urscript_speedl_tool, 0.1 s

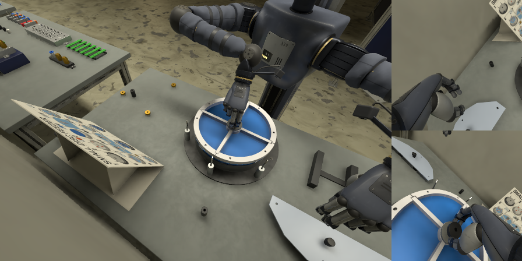R 159 506 435, 1 100 0, -37 0 -93, 32, tips 15 24 124, 24 71 125, 6 71 125, -10 43 56, -22 42 51. L 294 398 97, 0 100 0, 79 0 62, 24, tips 15 -27 125, 24 -66 126, 6 -66 125, -10 -40 66, -22 -39 60. Base. Camera 641, 1 80 60, 100 -1 0

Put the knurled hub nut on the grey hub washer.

speedl(in_tool([0.000, 0.000, 0.000, 0.03, 0.01, 1.88]), a=5) # right
rq_move(209) # right
set_thumb([0.000, 0.000, 0.000]) # right
set_index([0.000, 0.000, 0.000]) # right
set_middle([0.000, 0.000, 0.000]) # right
set_ring([0.000, 0.000, 0.000]) # right
set_little([0.000, 0.000, 0.000]) # right
speedl(in_tool([0.000, 0.000, 0.000, 0.00, 0.00, 0.00]), a=5) # left
rq_move(192) # left
set_thumb([0.000, 0.000, 0.000]) # left
set_index([0.000, 0.000, 0.000]) # left
set_middle([0.000, 0.000, 0.000]) # left
set_ring([0.000, 0.000, 0.000]) # left
set_little([0.000, 0.000, 0.000]) # left
set_base([0.000, 0.000, 0.00])
